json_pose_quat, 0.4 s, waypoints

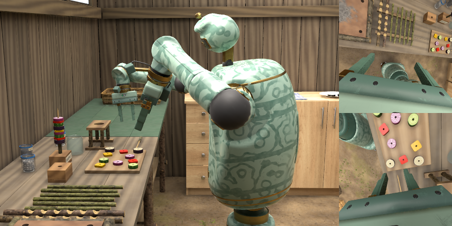R 520 -425 172, -13 17 -98, 99 5 -12, 44. L 350 285 327, 37 -23 -90, -8 -97 21, 110. Base. Camera 180 1533 586, 7 -98 -19, -100 -7 -1
{"right": {"position": [0.520, -0.425, 0.172], "rotation": [0.105, -0.690, -0.716, -0.015], "gripper": 0.044}, "left": {"position": [0.350, 0.285, 0.327], "rotation": [0.114, 0.975, -0.021, 0.192], "gripper": 0.110}, "base": [0.000, 0.000, 0.000]}

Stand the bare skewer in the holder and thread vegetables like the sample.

{"right": {"position": [0.501, -0.486, 0.143], "rotation": [-0.082, -0.690, -0.710, 0.118], "gripper": 0.039}, "left": {"position": [0.349, 0.286, 0.327]}}
